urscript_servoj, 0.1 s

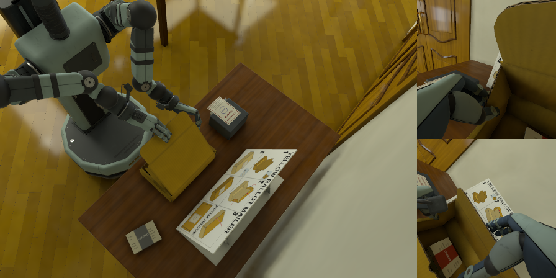R joints 148 19 56 116 44 12 -9, 521 -19 215, 32 10 -94, 90 28 33, 81, tips 13 -10 103, 18 88 105, 4 89 105, -11 90 102. L joints 136 -5 31 118 54 39 99, 581 105 109, 71 -43 -55, -56 -82 -9, 5, tips 13 -30 105, 18 -50 107, 3 -46 106, -10 -44 102. Torso joints 584. Base. Camera 886 -281 1184, -21 34 -92, 76 65 7
servoj([2.5876, 0.3243, 0.9787, 2.0206, 0.7659, 0.2038, -0.1626]) # right
rq_move(0) # right
set_thumb([0.013, -0.010, 0.103]) # right
set_index([0.018, 0.088, 0.105]) # right
set_middle([0.004, 0.089, 0.105]) # right
set_ring([-0.011, 0.090, 0.102]) # right
servoj([2.3807, -0.0824, 0.5398, 2.0598, 0.9392, 0.6773, 1.7366]) # left
rq_move(239) # left
set_thumb([0.013, -0.030, 0.105]) # left
set_index([0.018, -0.050, 0.107]) # left
set_middle([0.003, -0.046, 0.106]) # left
set_ring([-0.010, -0.044, 0.102]) # left
set_torso([0.584])
set_base([0.000, 0.000, 0.0000])

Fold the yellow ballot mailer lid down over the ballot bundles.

servoj([2.5880, 0.3235, 0.9801, 2.0585, 0.7678, 0.2271, -0.1408]) # right
set_thumb([0.012, -0.010, 0.104]) # right
set_index([0.018, 0.089, 0.105]) # right
servoj([2.3796, -0.0787, 0.5367, 2.0605, 0.9311, 0.6814, 1.7283]) # left
rq_move(255) # left
set_thumb([0.012, -0.034, 0.104]) # left
set_index([0.018, -0.043, 0.105]) # left
set_ring([-0.010, -0.043, 0.102]) # left
set_base([0.000, 0.000, 0.0002])
